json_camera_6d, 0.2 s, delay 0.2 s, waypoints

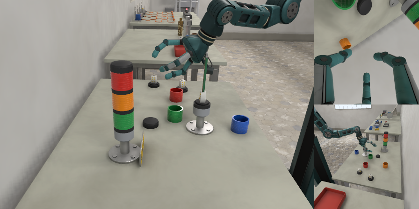R 20 -125 860, -86 50 11, -41 -53 -74, 66, tips 0 -48 153, 24 14 152, -42 24 152. Base. Camera 424, 2 -91 -42
{"arm": {"position": [0.020, -0.125, 0.860], "rotation": [0.309, 0.684, -0.660, -0.408, -0.532, -0.742], "gripper": 0.066, "thumb": [0.000, -0.048, 0.153], "index": [0.024, 0.014, 0.152], "middle": [-0.042, 0.024, 0.152]}, "base": [0.000, 0.000, 0.000]}

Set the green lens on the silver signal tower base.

{"arm": {"position": [0.016, -0.118, 0.889], "rotation": [-0.069, 0.391, -0.918, -0.490, -0.815, -0.310], "gripper": 0.067, "thumb": [0.000, -0.049, 0.153], "index": [0.024, 0.014, 0.153], "middle": [-0.042, 0.024, 0.152]}, "base": [-0.001, 0.000, 0.000]}
